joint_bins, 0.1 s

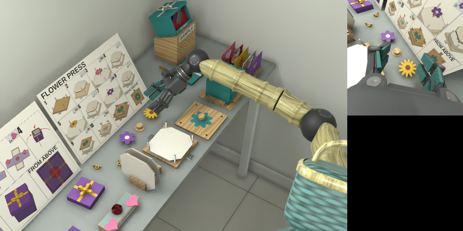R joints 76 36 111 68 115 66 -48, 967 -131 894, 14 75 -65, 95 -28 -11, 77. Torso joints 540. Base. Camera -182 441 2143, 60 -35 -72, -50 -87 0

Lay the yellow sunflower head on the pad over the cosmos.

129 126 127 125 125 128 123 174 128 128 128 128
